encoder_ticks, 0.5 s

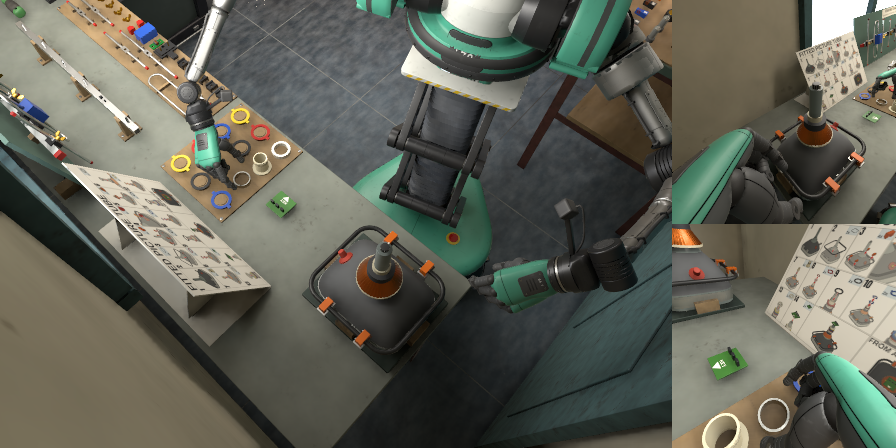R joints 34 84 -63 79 153 -43 -57, 409 -432 41, -13 47 -87, 96 29 1, 44, tips 15 6 125, 15 87 126, 7 43 74, -10 40 66, -21 39 59. L joints 58 55 -40 92 101 -75 -4, 512 197 265, -30 -37 -88, -78 62 1, 21, tips 15 -21 125, 15 -72 125, 6 -43 74, -10 -40 66, -21 -39 60. Torso joints 266. Base. Camera 932 95 1152, -40 -19 -90, -42 91 0
2430,3001,1327,2951,3785,1561,1405,44,15,6,125,15,87,126,7,43,74,-10,40,66,-21,39,59,2703,2674,1598,3094,3197,1193,2008,21,15,-21,125,15,-72,125,6,-43,74,-10,-40,66,-21,-39,60,266,0,0,2048

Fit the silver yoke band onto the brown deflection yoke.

2471,2966,1256,2912,3815,1566,1358,37,15,11,125,15,83,126,7,43,74,-10,40,66,-21,39,59,2701,2674,1598,3094,3198,1193,2007,21,15,-21,125,15,-72,125,6,-43,74,-10,-40,66,-21,-39,59,267,0,0,2048
